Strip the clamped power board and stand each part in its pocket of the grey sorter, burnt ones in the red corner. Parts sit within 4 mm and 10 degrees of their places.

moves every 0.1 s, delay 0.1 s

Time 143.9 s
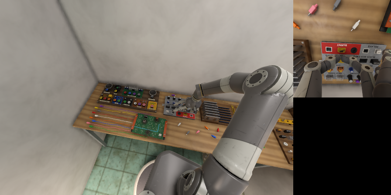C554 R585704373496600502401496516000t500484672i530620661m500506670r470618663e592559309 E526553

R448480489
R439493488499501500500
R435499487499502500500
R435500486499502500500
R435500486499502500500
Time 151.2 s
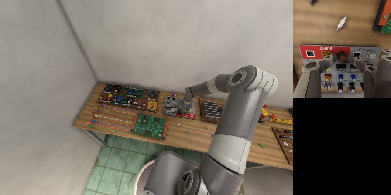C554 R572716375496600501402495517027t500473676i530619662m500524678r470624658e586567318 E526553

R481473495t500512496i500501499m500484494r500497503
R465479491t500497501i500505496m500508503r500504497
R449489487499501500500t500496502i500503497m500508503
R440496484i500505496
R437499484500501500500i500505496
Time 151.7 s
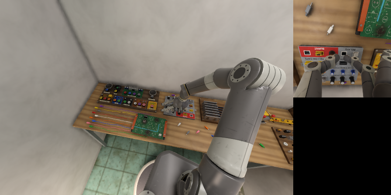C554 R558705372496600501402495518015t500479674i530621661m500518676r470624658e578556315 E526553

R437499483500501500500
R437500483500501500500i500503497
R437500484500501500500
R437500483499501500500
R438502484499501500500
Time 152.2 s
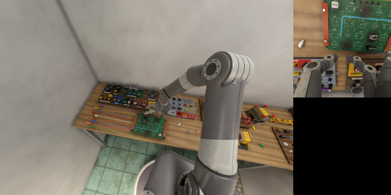C554 R523705362496600501402496520023t500476676i530624657m500522678r470624658e555552317 E526553

R439505484500501500500
R450512487500501500500
R469521492
R487524496
R496520499
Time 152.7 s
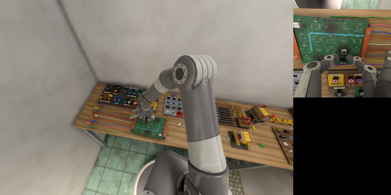C554 R496710354497600501403497522023t500476676i530624657m500522678r470624658e534556319 E526554

R500513500
R501508500
R501504500
hold
hold
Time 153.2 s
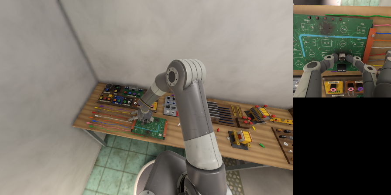C554 R494717354497600501403497522023t500476676i530624657m500522678r470624658e530561322 E526553

R500501500t500505500m500495500
R501502500
Rt500505500
Rt500505500m500501500
Rt500505500
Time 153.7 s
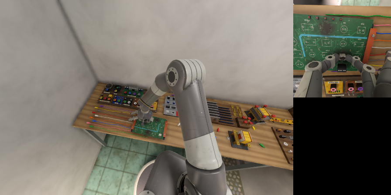C554 R495717354497600501403497522017t500480676i530624657m500520678r470624658e530561322 E526553

Rt500505498m500491497
Rt500514494i500494505m500474489r500497502
R499501501t500523488i500493506m500460479r500494505
R500497500t500526487i500493506m500458477r500491507
R500491500i500492506r500493506
R500481500i500492506r500495504
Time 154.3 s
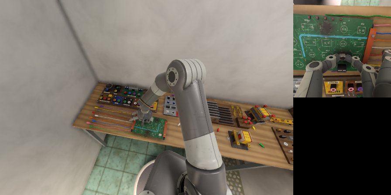C554 R495717353497600501403497522012t500482675i530618663m500518678r470613667e531561321 E526553

R501473500i500492506r500497502
R505468500i500492505
R511463502i500492505
R526464504i500492505r500498501
R543471505500499500500i500492505r500497502
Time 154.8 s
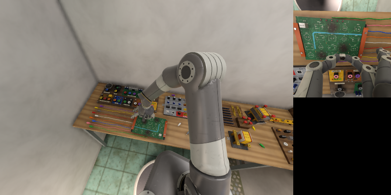C554 R498700354497600501403496522012t500482675i530606671m500518678r470609670e537551315 E526553

R556483508
R561494509499499500500i500497501r500496502
R562500509i500499500r500498501
R562500510
R562500509500499500500i500497501r500497501
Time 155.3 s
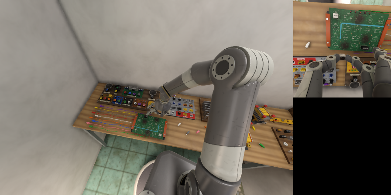C554 R529694359496600501402496520012t500482675i530599675m500518678r470604672e557544309 E526553

R563500509
R562500509
R562500509500499499500i500497501r500496502
R562500509r500495502
R562500509
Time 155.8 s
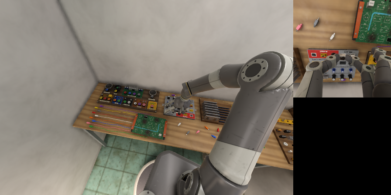C554 R563694365496600501402496518012t500482675i530595676m500518678r470600674e577547306 E526553

R562501509
R560503509500499500500r500498501
R554513508
R543525506
R524535503
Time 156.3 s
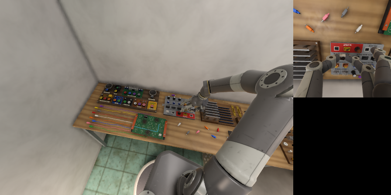C554 R595698370496600500402496517012t500482675i530594676m500518678r470595676e594554303 E526553

R507539501
R499535500
R498526501
R499517500
R499511500
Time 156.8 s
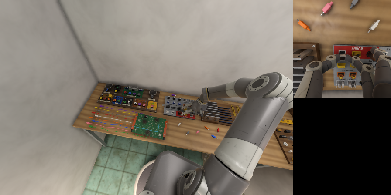C554 R599716371496600500402496518012t500482675i530594676m500518678r470595676e600567310 E526553

R500505500
R500501500
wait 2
R500501499t500521490m500466483r500499500
R501503499501499500500t500516493m500473488
R501503499t500514494m500477490
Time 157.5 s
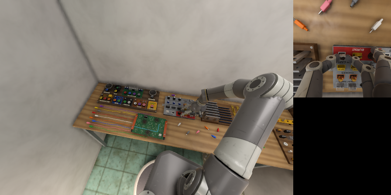C554 R599718371496600501402496517012t500482675i530594676m500518678r470594676e600569312 E526553

R500502499500500501500t500512496m500480492
R500501500t500510496m500482493
Rt500509497m500484494r500501500
Rt500509497m500485494
Rt500508497
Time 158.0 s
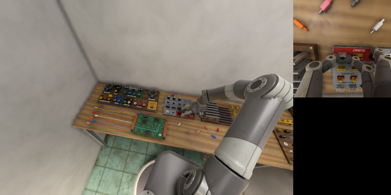C554 R599719371495600501402495517013t500482676i530594676m500518678r470595676e601570311 E526553

Rt500506498m500489496
Rt500502499m500496499
Rt500499500m500501500
Rt500498500m500502500
Rt500496500m500503500
Rt500495500m500503499
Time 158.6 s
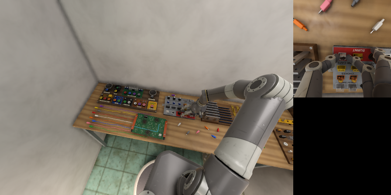C554 R599719371495600501402495517017t500481675i530594676m500521679r470595676e601570312 E526553

hold
Rt500496500
Rt500497500
Rt500497500
hold
Rt500498501
hold
R500498500t500501501i500531481m500497500r500530480
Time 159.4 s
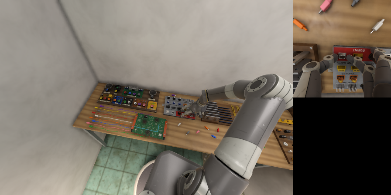C554 R599719371495600501402495517025t500475675i530594676m500524678r470595676e601570312 E526553

R500490500t500505499i500528482m500491498r500528482
R500479500t500515495i500518489m500477491r500518489
R500467500t500525489i500496503m500464482r500496503
R498459499500501500500t500498501i500505496m500505502r500505496
R487458492500506500500i500507494m500516507
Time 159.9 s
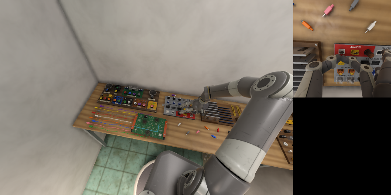C554 R599708371496600502402495517000t500486672i530615664m500504671r470616664e600564308 E526553

R472464483499512500500
R459477476499519500500
R450491470499526500500
R446499468499529500500
R446500467500530500500
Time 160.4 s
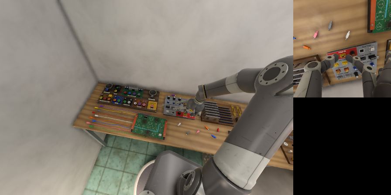C554 R579695358497600503413496549019t500478676i530624657m500520678r470624657e586546300 E526553

R446500467500531500500
R446500467499531501500
R449500469499529501500
R454500472499527500500
R456501474499525500500
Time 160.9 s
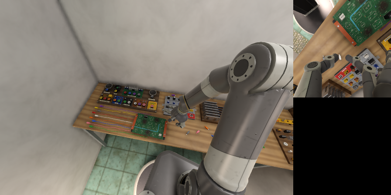C554 R551695340498600504454496588019t500478676i530624657m500520678r470624657e561536298 E526553

R457504474500524500500
R459508475500524500500
R464520478499525501500
R470534482499526501500
R481538489500523500500
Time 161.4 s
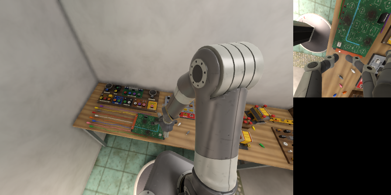C554 R530701327500600503500497600019t500478676i530624657m500520678r470624657e538536298 E526554

R491534495500518500500
R498526498500510501500
R501518499
R500511500501500500500
R499507500
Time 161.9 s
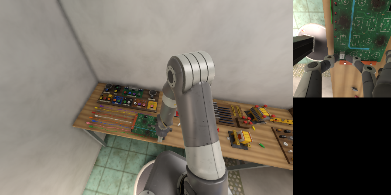C554 R526716325501600503522497597019t500478676i530624657m500520678r470624657e527549310 E526553

R499503500500500500500
hold
hold
hold
Rt500501500m500498500
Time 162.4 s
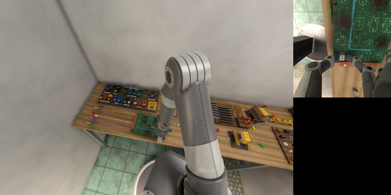C554 R526717325501600503523497597019t500478675i530624657m500520678r470624657e527550312 E526553

Rt500504500m500496500
hold
Rt500504500m500496500
Rt500504500m500499500
Rt500499500
Rt500507497i500498502m500487495r500498502
Rt500517492i500496504m500471486r500493506
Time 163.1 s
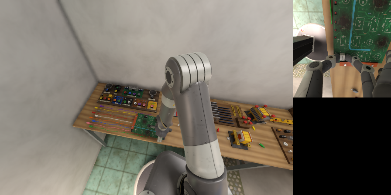C554 R526717325501600503523497597013t500481676i530624657m500518678r470624657e527550312 E526553

Rt500526486i500493506m500460476
R500496499t500526487i500492506m500462477r500492506
R500490499i500492506m500462478r500492506
R502481501i500492506r500492506
R504475505i500492505r500492505
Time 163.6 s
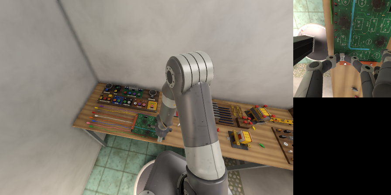C554 R526715325501600503522497597008t500483674i530615664m500515677r470614665e527549310 E526553

R510474516500499500500i500492505r500492505
R518477528500498500500i500492505r500492505
R527484542i500492505r500492505
R534493552500499500500i500492505r500492504e534506512
R536498556500499500500i500491504r500495502
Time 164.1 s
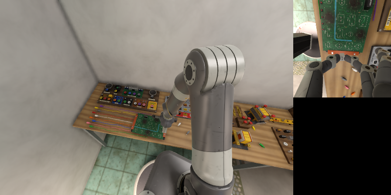C554 R535703340501600504521496598008t500483674i530603672m500515677r470602673e537541304 E526553

R536500556500499500500
R536501556500498500500i500495502r500496502
R536503555
R530510547501499500500
R522520534
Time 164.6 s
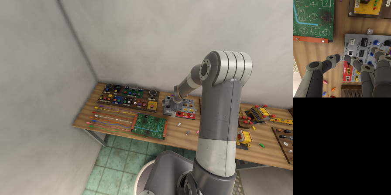C554 R554704370501600503518497598008t500483674i530595676m500515677r470596676e553550315 E526553

R512525519
R504526507
R500520500
R499513499
R499507499
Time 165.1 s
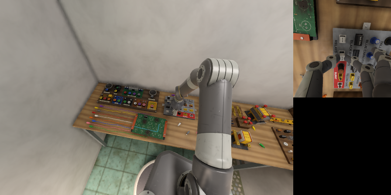C554 R559716378500600503517497598008t500483674i530595676m500515677r470595677e557562324 E526553

hold
hold
hold
hold
R500501500501499499500
R500502499t500520491i500499501m500468483r500499500
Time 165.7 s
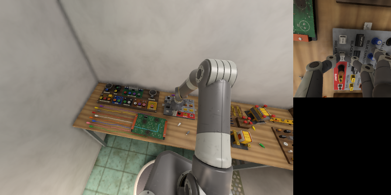C554 R559717378501600504518496598008t500483674i530595676m500515677r470595677e557563325 E526553

R500502499501500500500t500515494m500474488
R500502500t500513495m500479490
Rt500511496m500482492
Rt500510497m500484494
Rt500509497m500486494
